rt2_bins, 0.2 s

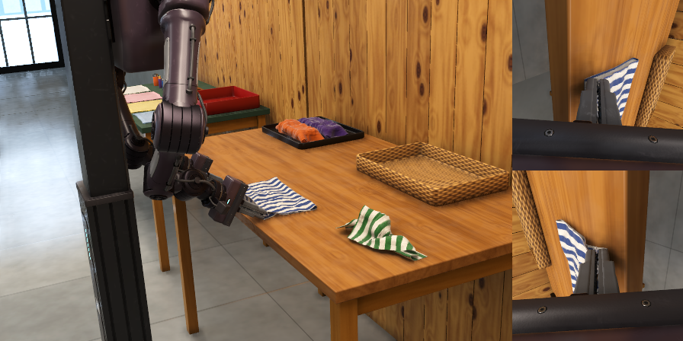R 240 -125 17, 85 0 -52, -52 0 -85, 2. L 238 129 17, 85 -1 -53, 53 1 85, 2. Base. Camera -297 -1459 588, 35 88 -30, 92 -39 -6

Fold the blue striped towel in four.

0 128 128 129 128 130 128 248 128 127 129 129 129 128 248 128 128 128
